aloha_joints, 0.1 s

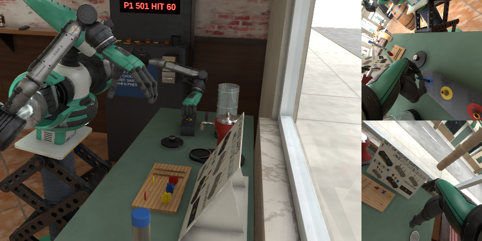R joints 112 79 -50 117 93 -105 36, 402 -327 406, 0 0 -100, 100 0 0, 96, tips 15 -12 123, 21 106 124, 4 106 125, -13 107 122, -28 104 102. L joints 112 68 -116 75 134 -89 -122, 470 388 77, 9 -5 -99, 50 86 0, 0, tips 17 -37 105, 19 -55 107, 7 -45 62, -10 -42 56, -22 -42 51. Torso joints 198. Base. Camera 662 -1153 669, -14 92 -36, 99 16 2
[1.951, 1.180, -2.025, 1.306, 2.336, -1.558, -2.123, 0.00, 0.017, -0.037, 0.105, 0.019, -0.055, 0.107, 0.007, -0.045, 0.062, -0.010, -0.042, 0.056, -0.022, -0.042, 0.051, 1.949, 1.383, -0.866, 2.035, 1.616, -1.838, 0.632, 1.00, 0.015, -0.012, 0.123, 0.021, 0.106, 0.124, 0.004, 0.106, 0.125, -0.013, 0.107, 0.122, -0.028, 0.104, 0.102, 0.198, 0.000, 0.000, 0.000]

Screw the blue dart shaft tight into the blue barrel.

[1.950, 1.097, -2.062, 1.233, 2.330, -1.660, -2.293, 0.00, 0.019, -0.046, 0.101, 0.021, -0.046, 0.103, 0.007, -0.045, 0.062, -0.011, -0.043, 0.056, -0.021, -0.041, 0.052, 1.951, 1.381, -0.866, 2.036, 1.616, -1.840, 0.635, 1.00, 0.015, -0.012, 0.123, 0.021, 0.106, 0.124, 0.004, 0.106, 0.125, -0.013, 0.107, 0.122, -0.028, 0.104, 0.102, 0.198, 0.000, 0.000, 0.000]
